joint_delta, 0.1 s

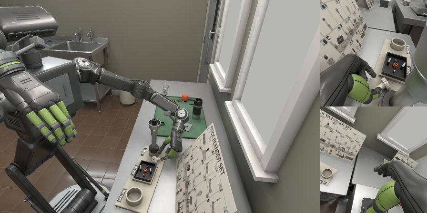R joints 3 137 29 116 120 -62 44, 392 -244 443, 0 0 -100, 100 0 0, 96, tips 15 -12 123, 21 106 124, 4 106 125, -13 107 122, -28 104 102. L joints 62 33 -69 52 121 -71 -30, 527 147 53, -52 -41 -75, -67 74 5, 14, tips 15 -26 124, 15 -67 125, 7 -44 74, -10 -41 66, -22 -39 59. Torso joints 444. Base. Camera 757 -478 721, -32 80 -51, 92 39 3

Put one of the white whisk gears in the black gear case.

L497501476500519518487501t500500500i500500500r500500499l500500500 B500500500
